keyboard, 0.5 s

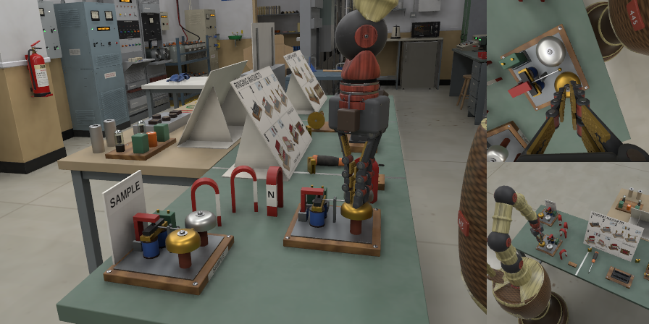R 191 301 717, 0 100 0, 77 0 -64, 7. Base. Camera 400, -1 31 95, 100 5 0

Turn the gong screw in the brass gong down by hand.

> a1 w7 e59 x7
